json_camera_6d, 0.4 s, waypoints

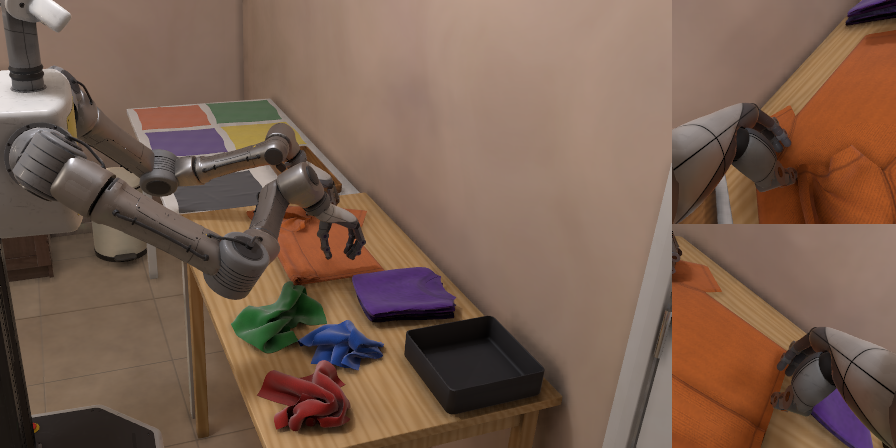R 6 68 1906, -3 90 44, 94 -13 33, 34, tips 14 26 134, 25 76 135, 7 76 135, -11 76 131. L -51 -36 2195, -4 89 44, -100 -2 -4, 34, tips 15 -26 134, 25 -76 135, 7 -76 136, -12 -77 131. Base. Camera 1747, 4 -90 -44
{"right": {"position": [0.006, 0.068, 1.906], "rotation": [-0.352, -0.422, 0.835, 0.935, -0.127, 0.330], "gripper": 0.034, "thumb": [0.014, 0.026, 0.134], "index": [0.025, 0.076, 0.135], "middle": [0.007, 0.076, 0.135], "ring": [-0.011, 0.076, 0.131]}, "left": {"position": [-0.051, -0.036, 2.195], "rotation": [0.023, 0.446, -0.895, -0.999, -0.024, -0.038], "gripper": 0.034, "thumb": [0.015, -0.026, 0.134], "index": [0.025, -0.076, 0.135], "middle": [0.007, -0.076, 0.136], "ring": [-0.012, -0.077, 0.131]}, "base": [0.000, 0.000, 0.000]}

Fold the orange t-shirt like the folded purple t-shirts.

{"right": {"position": [0.006, 0.069, 1.906], "rotation": [-0.352, -0.422, 0.835, 0.935, -0.127, 0.331], "gripper": 0.033, "thumb": [0.015, 0.026, 0.134], "index": [0.025, 0.076, 0.135], "middle": [0.007, 0.075, 0.135], "ring": [-0.011, 0.076, 0.131]}, "left": {"position": [-0.016, -0.079, 2.181], "rotation": [0.022, 0.446, -0.895, -1.000, 0.006, -0.022], "gripper": 0.040, "thumb": [0.014, -0.022, 0.134], "index": [0.025, -0.079, 0.135], "middle": [0.007, -0.079, 0.136], "ring": [-0.012, -0.079, 0.131]}, "base": [0.000, 0.000, 0.000]}
